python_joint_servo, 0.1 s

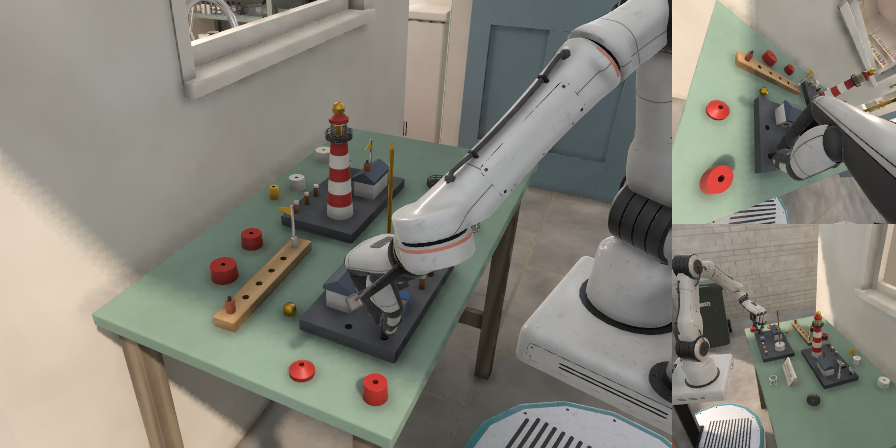R joints -70 13 114 -66 84 82, 341 364 66, -4 -21 -98, 94 -33 4, 0, tips 21 51 176, 23 79 179, 9 64 89, -14 61 79, -31 60 72. Torso joints 410. Base. Camera -68 939 666, 57 -64 -51, -76 -65 -2
arm.servo_j([-1.228, 0.223, 1.992, -1.155, 1.473, 1.434])
arm.gripper.move(0.000)
arm.move_thumb(0.021, 0.051, 0.176)
arm.move_index(0.023, 0.079, 0.179)
arm.move_middle(0.009, 0.064, 0.089)
arm.move_ring(-0.014, 0.061, 0.079)
arm.move_little(-0.031, 0.060, 0.072)
torso.move(0.410)
base.move(0.000, 0.000, 0.000)

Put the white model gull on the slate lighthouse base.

arm.servo_j([-1.229, 0.230, 1.997, -1.152, 1.461, 1.447])
arm.move_thumb(0.023, 0.061, 0.174)
arm.move_index(0.024, 0.068, 0.175)
arm.move_middle(0.009, 0.063, 0.089)
arm.move_ring(-0.015, 0.062, 0.079)
arm.move_little(-0.030, 0.059, 0.073)
